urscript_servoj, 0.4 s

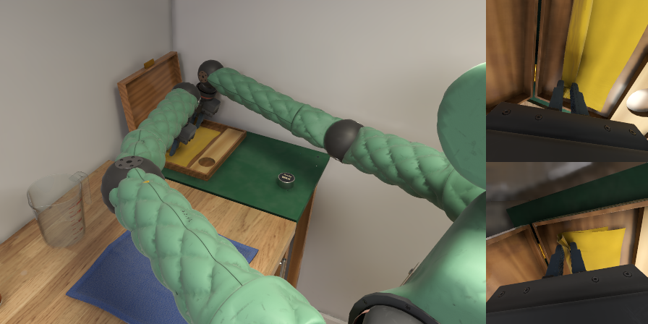R joints 69 20 -48 43 55 -79 76, 1122 -302 941, 26 13 -96, -85 -43 -29, 14. L joints 81 -2 -90 46 66 -79 -13, 1028 -140 942, 26 12 -96, -86 -42 -29, 14. Torso joints 741. Base. Camera 15 464 1719, 61 -55 -57, -64 -77 6
servoj([1.1976, 0.3571, -0.8400, 0.7459, 0.9626, -1.3791, 1.3209]) # right
rq_move(222) # right
servoj([1.4178, -0.0358, -1.5681, 0.8087, 1.1583, -1.3850, -0.2182]) # left
rq_move(222) # left
set_torso([0.741])
set_base([0.000, 0.000, 0.0000])

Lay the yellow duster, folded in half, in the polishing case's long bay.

servoj([1.1963, 0.3490, -0.8249, 0.7341, 0.9649, -1.3344, 1.3095]) # right
rq_move(206) # right
servoj([1.4224, -0.0388, -1.5815, 0.7955, 1.1261, -1.3613, -0.2150]) # left
rq_move(190) # left
set_base([0.000, 0.000, -0.0003])
